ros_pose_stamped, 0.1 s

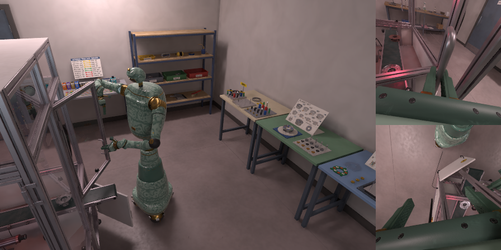R 289 -273 1292, 9 1 -100, 1 100 1, 110. L 441 -29 1083, 57 -77 -28, -81 -59 0, 12. Base. Camera 1072 1592 2198, -63 -61 -49, -70 72 0
right_pose: {position: {x: 0.2888, y: -0.2733, z: 1.2925}, orientation: {x: 0.003, y: 0.999, z: 0.003, w: 0.043}}
right_gripper: {position: 0.1100}
left_pose: {position: {x: 0.4407, y: -0.0294, z: 1.0831}, orientation: {x: 0.714, y: -0.362, z: 0.535, w: 0.271}}
left_gripper: {position: 0.0116}
base: {forward: 0.0000, left: 0.0000, turn_left: 0.000}

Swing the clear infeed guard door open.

right_pose: {position: {x: 0.2881, y: -0.2733, z: 1.2925}, orientation: {x: 0.004, y: 0.999, z: 0.002, w: 0.043}}
left_pose: {position: {x: 0.4170, y: 0.0155, z: 1.0847}, orientation: {x: 0.709, y: -0.371, z: 0.531, w: 0.278}}
left_gripper: {position: 0.0000}
base: {forward: -0.0001, left: 0.0000, turn_left: 0.000}
